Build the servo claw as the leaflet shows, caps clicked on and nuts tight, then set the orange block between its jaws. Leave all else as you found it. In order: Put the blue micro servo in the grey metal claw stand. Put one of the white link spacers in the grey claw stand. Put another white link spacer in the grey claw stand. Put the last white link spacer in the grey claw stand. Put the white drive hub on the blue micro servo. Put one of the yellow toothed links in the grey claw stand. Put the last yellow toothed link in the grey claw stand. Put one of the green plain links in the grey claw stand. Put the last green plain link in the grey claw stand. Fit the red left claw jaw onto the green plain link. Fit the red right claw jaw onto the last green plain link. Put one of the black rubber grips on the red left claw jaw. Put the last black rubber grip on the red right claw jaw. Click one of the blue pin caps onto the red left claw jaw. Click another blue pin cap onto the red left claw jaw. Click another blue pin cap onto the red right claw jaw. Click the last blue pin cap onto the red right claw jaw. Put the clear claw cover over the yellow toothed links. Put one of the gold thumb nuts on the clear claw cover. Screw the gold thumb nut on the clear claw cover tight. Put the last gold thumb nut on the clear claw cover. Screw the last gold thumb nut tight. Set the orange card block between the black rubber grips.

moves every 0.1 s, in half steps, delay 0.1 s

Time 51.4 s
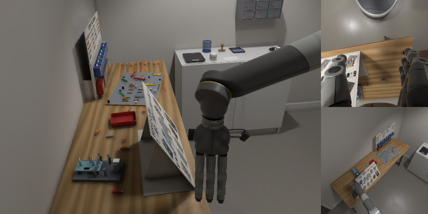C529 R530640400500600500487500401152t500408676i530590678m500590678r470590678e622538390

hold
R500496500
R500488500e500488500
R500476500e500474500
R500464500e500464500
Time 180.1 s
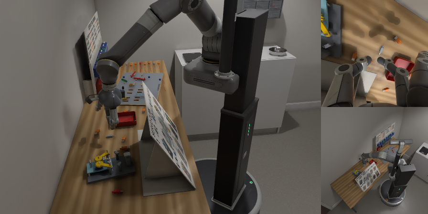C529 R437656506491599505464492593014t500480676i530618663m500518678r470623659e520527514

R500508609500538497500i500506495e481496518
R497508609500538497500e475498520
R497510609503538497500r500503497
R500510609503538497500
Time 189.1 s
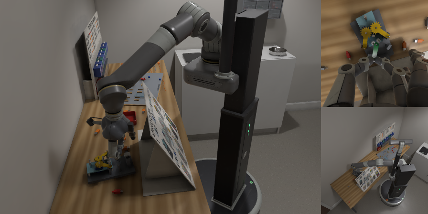C529 R452657447495599510519491598000t500486676i530600674m500509678r470598674e525547497

R501506499i500502499r500503499
R501504499i500503498r500503498
Ri500503498r500503498
hold
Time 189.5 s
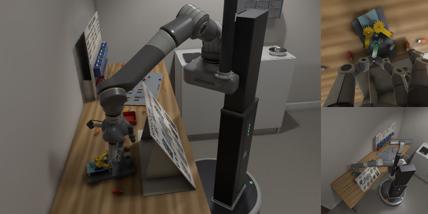C529 R452658446495599510519491598000t500486676i530599674m500509678r470600674e525548496

R501500501
hold
hold
R500500500501500501500
hold
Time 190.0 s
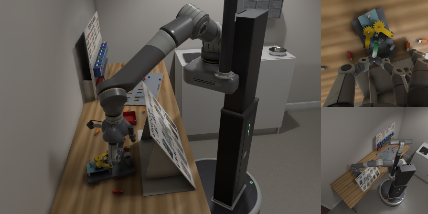C529 R452659446495599510519491598000t500486676i530601673m500509678r470602673e525548496

hold
hold
R497502503500500497500
R497506503499500496500
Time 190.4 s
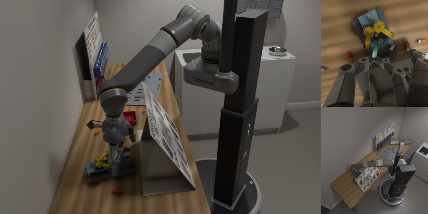C529 R452659446494599510519491598000t500486676i530601673m500509678r470602673e525548496

R499508501
R501508501
R501512501
R500516500
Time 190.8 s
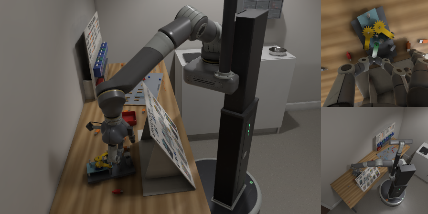C529 R452660446496599510519491598000t500486676i530601673m500509678r470602673e524550496

R499512501
R500508503
Rt500505498i500501500
R499506501t500506498i500499501m500492497r500498501
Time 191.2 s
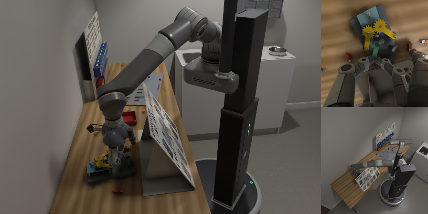C529 R452662446496599510519491598000t500486676i530601673m500509678r470602673e524551496

Rt500507497i500496502m500490496r500496502
R499506501501500499500t500508497i500495503m500489495r500495503
Rt500509497i500495502m500487495r500495502
Rt500510496m500486494r500497502
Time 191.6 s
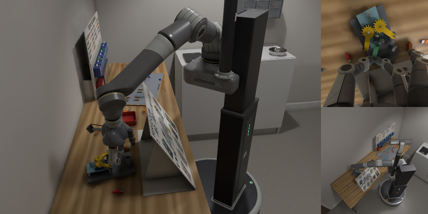C529 R452662446497599510519491598000t500486675i530598675m500509677r470598675e523551496

R499504501i500497501r500498501
R499496501
R500488503
R500484500t500508497m500488495r500499500
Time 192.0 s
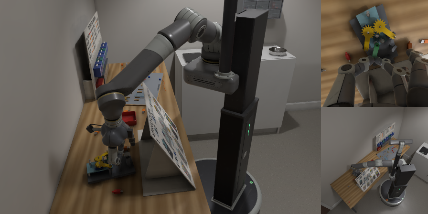C529 R452662446497599510519490598000t500486675i530595676m500509678r470595676e523551496

R500484500t500505498m500492497
R500488500t500504499i500503499m500494498r500502499
R501492501i500505498r500505498
R501494501t500504499i500505498m500493497r500506497
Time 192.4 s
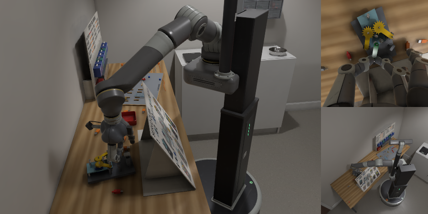C529 R452659446497599510519491598000t500486676i530597675m500510678r470597675e524549497

Ri500504498r500505498
hold
hold
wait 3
R500500500494502505500i500501499r500501499
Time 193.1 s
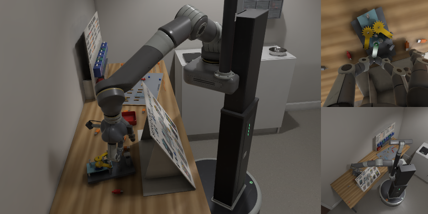C529 R452659446497599510519491598000t500486676i530601673m500510678r470602673e524549497

R501500501490502509500e514466512
R503502503491502508500t500505498m500492497
R501504501t500504498i500500501m500493497r500499500e497488508
R500508500i500500501r500499500e493498504
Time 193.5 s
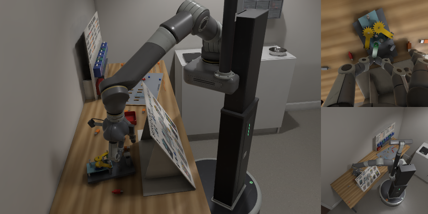C529 R452659447492600505520497598000t500486676i530602672m500509678r470602672e526544498

R499508499e497504500
R500510500r500501500e497506497
R500512500e499506499
R500512500e499506499
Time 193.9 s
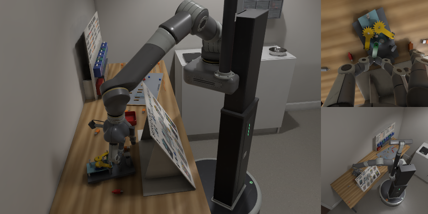C529 R452661446492600505520497598000t500486676i530602673m500509678r470602673e524545498

R501508501e499504499
Ri500501499
Rm500494498
Rt500505498i500500499
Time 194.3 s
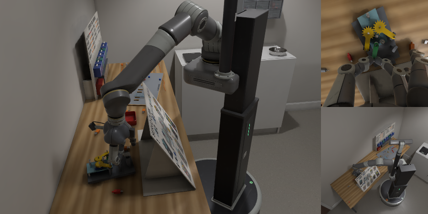C529 R452662446492600505520497598000t500486676i530602673m500509678r470602673e524546498

Rt500506498i500497501m500492497r500497501
Rt500508497i500496502m500490496r500495502
R501494501t500509497i500495503m500488495r500495502
R501486501t500509496m500487494r500496502
R500482500t500506498i500496502m500491497r500497502
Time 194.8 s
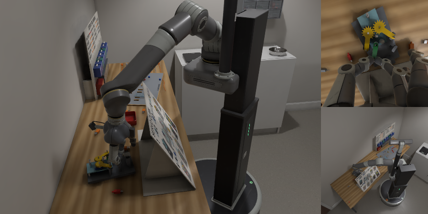C529 R452662446492600505520497598000t500486676i530598675m500509678r470598675e524545498

R500482500t500504499i500499500m500494498r500500501
R500486500i500503499r500503499
R500492500i500505498m500493497r500504498
R500496500i500505498r500504498
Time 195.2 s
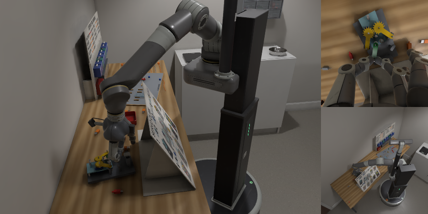C529 R452658446492600505520497598000t500486676i530598675m500510678r470598675e525543499

hold
R500498500
hold
Ri500501499r500501499
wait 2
R499500501500504489500
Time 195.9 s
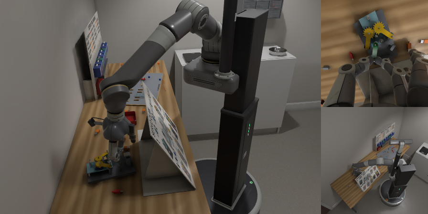C529 R452658446492600505520497598000t500486676i530602673m500510678r470602673e525543499

R496502501499508479500
R493506501498508480500t500505498
R496508501499504487500t500506497i500498501m500491496r500498501
R500506500499502493500t500505498i500496502m500493497r500496502
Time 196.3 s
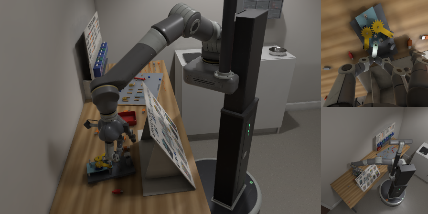C529 R451659447504600505525494597000t500486676i530602673m500510678r470602673e519548500

R501508501t500504498i500498501r500498501
R499512501i500501500r500501500
R500514500i500502499r500502499
R500512500i500502499r500502499
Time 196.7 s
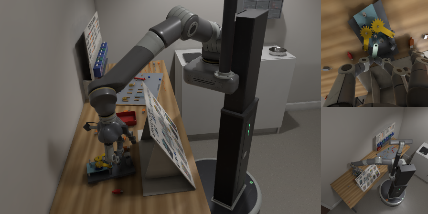C529 R451661446506600504525494597000t500486676i530601673m500509678r470601673e516550500

R500508500
hold
Rm500493497
Ri500499500r500499500
Rt500505498m500492497r500499501
Rt500506498i500497502m500490496r500497502
R500496500503500503500t500507497i500496502m500488495r500496502
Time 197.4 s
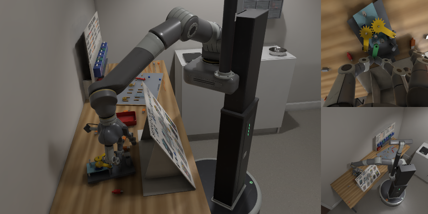C529 R451662446506600504525494597000t500487675i530600673m500509678r470601674e516551500

R500492500t500508497i500495502m500487494
R501488499503498503500t500507497i500496502m500489495r500496501
R500488500504498504500t500504499m500494498r500498501
R500490500i500502499r500502499
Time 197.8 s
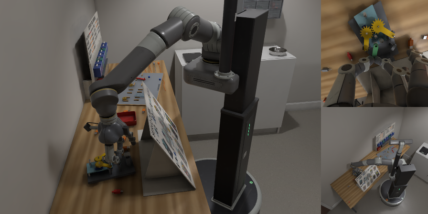C529 R451660446503600507524493597000t500487675i530596676m500509678r470596676e518550499

R501492499504500502500i500504498r500504498
R500494500i500505497r500505498
Ri500504498r500504498
hold
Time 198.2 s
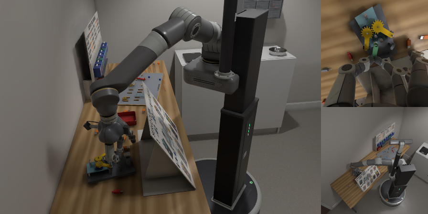C529 R451659446502600509524491597000t500487676i530600674m500509678r470600674e519550499

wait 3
Ri500501499r500501500
hold
hold
R500486511499500501500
R499476528
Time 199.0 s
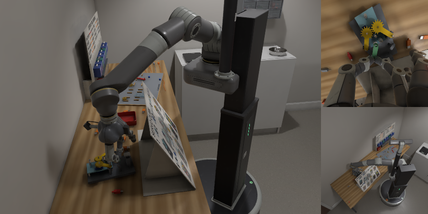C529 R451659446503600509524491597000t500487676i530602672m500509678r470603673e518551499

R498480554
R495494580497500500500
R492504597496500501500
R493506607496500501500t500504498m500493497
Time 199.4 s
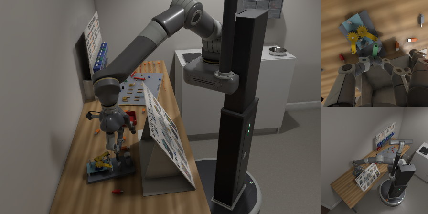C529 R450656460502600506524493597000t500487676i530602672m500509678r470602673e520540504

R494506612497500500500t500505498i500498502m500491496r500498501
R495506610497500500500t500506497i500496503m500490495r500497501
R498508610497500500500t500507497i500494503m500488495r500496502
R501508610499500499500t500508496m500487494r500496502
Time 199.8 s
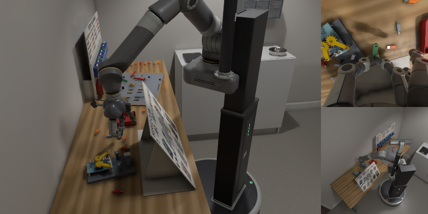C529 R449658485501600503524497597000t500487675i530600674m500509678r470600674e518529514

R507506611500500497500i500496501m500486494r500496502
R511508609500500497500t500508497i500498501r500496501
R515508608500502494500t500508497r500497501
R518508608502502493500
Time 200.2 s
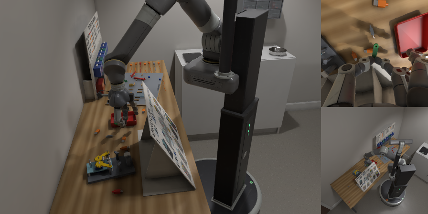C529 R450660509503600502524498597000t500487675i530595676m500508678r470595676e516521525

R521508608502500493500t500507497m500489495
R527506606502500493500t500506498m500490496
R530506606503500492500t500507497m500489495
R531508605505502490500t500508497m500487494
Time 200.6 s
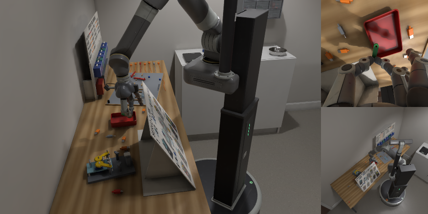C529 R456662533508600502524496597000t500487675i530595676m500508678r470595676e512516536

R533510603505502490500t500507497m500488495
R535508603505500490500m500490496
R535508603505500490500t500505498m500491496
R535508603505500490500t500506498m500490496
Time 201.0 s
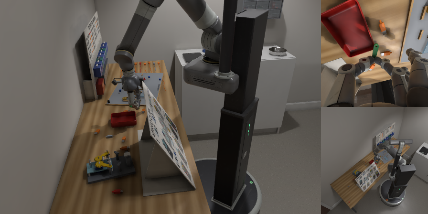C529 R464664559516599505525491597000t500487675i530595676m500509678r470595676e508514547

R535508603503500489500t500507497m500488495
R537508602503502489500t500508497m500487494
R534514593505502490500t500509496m500486493
R528518578505500493500
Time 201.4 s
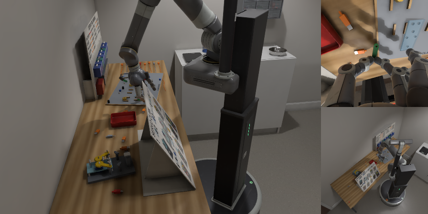C529 R471666579522597507525488596000t500487675i530595676m500508678r470595676e505514554

R515528546503500494500m500486494
R506536516t500506498m500491496
R501530501t500507497m500489495
R499516499t500507497
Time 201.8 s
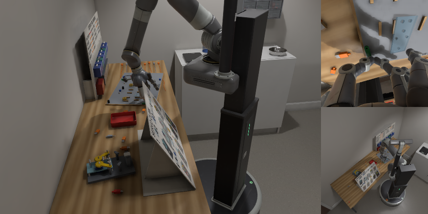C529 R474672587526596508524485596000t500488675i530595676m500506677r470595676e499519557

R500508500t500504498i500508496m500493496r500508496
Rt500497500i500517491m500502499r500520489
Rt500493502i500522487m500509501r500522487
Rt500492502i500519487r500520487
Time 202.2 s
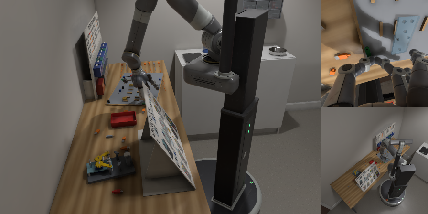C529 R474673587525596508524486596000t500489674i530606671m500509677r470607670e498520557

Rt500490503i500514489r500513489
Rt500489503i500509493r500508493
Rt500488504
R499504499t500488504m500501500
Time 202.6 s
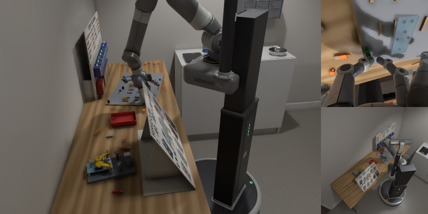C529 R474673588525596508524485596005t500487673i530624658m500516678r470624658e498520557

R494492497t500487505
R493478495500500503500t500487505
R497460497497500511500t500491503
R503448500493498522500t500502499
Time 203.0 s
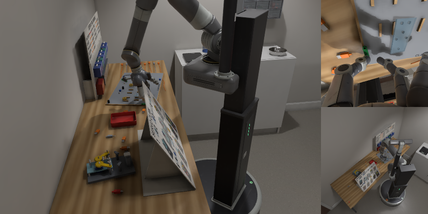C529 R473670587523597508524486596018t500475678i530625657m500516678r470625657e500518557

R506452503492498527500t500506498
R508464503492498524500t500507498
R506478503494500517500
R504486502495500513500
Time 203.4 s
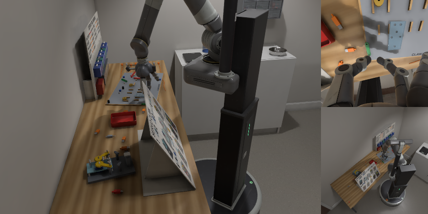C529 R474660587505600502525496597014t500479676i530625657m500516678r470625657e513506565

R503492500
R501494499498500504500
hold
hold
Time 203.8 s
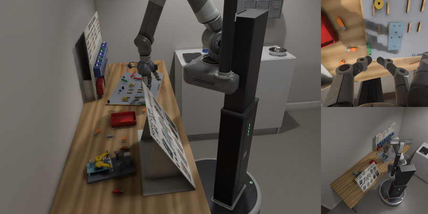C529 R474659587500600500525500597012t500481676i530625657m500516678r470625657e518503568

hold
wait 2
Rt500497501m500504501
Rt500480506m500521506
Rt500457507m500546506
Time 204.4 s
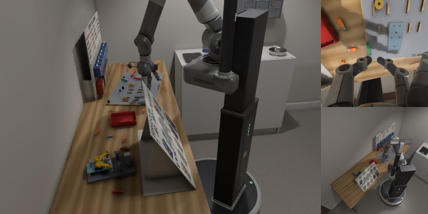C529 R474659587500600500525500597016t500479677i530625657m500519679r470625657e518503568

Rt500438501m500558501
Rt500445495m500553494
Rt500463493m500533493
Rt500481494
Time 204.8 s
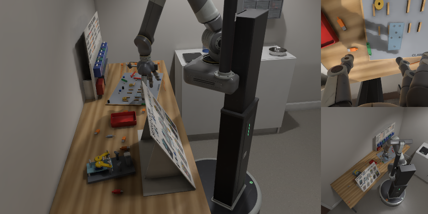C529 R474659587500600500525500597138t500420680i530625657m500581681r470625657e518503568

hold
hold
R500500500500488500500t500506499m500492500
R501502499499472501500t500511499m500488500
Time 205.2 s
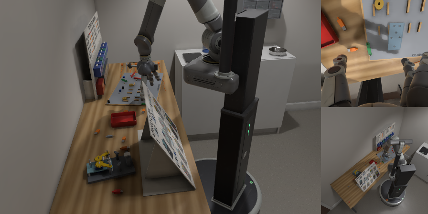C529 R474659587500600500521500598152t500410677i530625657m500588678r470625657e518503569

R501504499499456501500t500510499m500489499
R503504497500444500500t500509499m500490499
R503506497499432499500t500508500m500489500
R502506496499424499500t500507500m500488500
